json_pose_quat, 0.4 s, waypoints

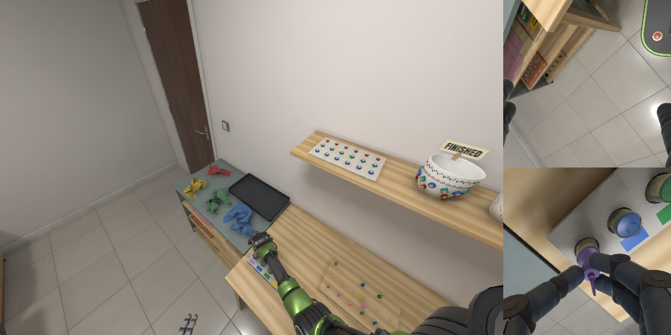R 525 -41 874, -8 4 -100, -98 -18 7, 5, tips 0 -11 144, 12 10 147, -12 12 147. L 166 212 1011, 48 -5 -88, -87 8 -48, 126, tips 0 75 145, 12 -74 147, -12 -74 147. Base. Camera 116 -2 1845, 76 -3 -65, -4 -100 0
{"right": {"position": [0.525, -0.041, 0.874], "rotation": [0.010, 0.766, -0.642, -0.041], "gripper": 0.005, "thumb": [0.000, -0.011, 0.144], "index": [0.012, 0.010, 0.147], "middle": [-0.012, 0.012, 0.147]}, "left": {"position": [0.166, 0.212, 1.011], "rotation": [0.166, -0.654, 0.715, -0.184], "gripper": 0.126, "thumb": [0.000, 0.075, 0.145], "index": [0.012, -0.074, 0.147], "middle": [-0.012, -0.074, 0.147]}, "base": [0.000, 0.000, 0.000]}

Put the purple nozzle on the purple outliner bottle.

{"right": {"position": [0.524, -0.041, 0.873], "rotation": [-0.011, 0.765, -0.640, -0.064], "gripper": 0.000, "thumb": [0.000, -0.006, 0.142], "index": [0.012, 0.007, 0.145], "middle": [-0.012, 0.006, 0.145]}}
